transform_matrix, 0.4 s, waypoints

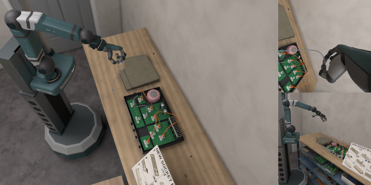R 543 65 442, 48 -37 -80, 70 71 10, 1, tips 17 35 106, 20 57 108, 7 45 63. Base. Camera 890 -706 1410, -16 53 -83, 96 30 0
matrix: -0.526 0.701 0.482 0.543 0.605 0.707 -0.367 0.065 -0.598 0.098 -0.795 0.442; gripper: 0.001; thumb: 0.017 0.035 0.106; index: 0.020 0.057 0.108; middle: 0.007 0.045 0.063
base: 0.000 0.000 0.000

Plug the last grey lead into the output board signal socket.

matrix: -0.457 0.774 0.438 0.563 0.580 0.633 -0.513 -0.036 -0.674 0.019 -0.738 0.438; gripper: 0.000; thumb: 0.021 0.054 0.094; index: 0.022 0.038 0.094
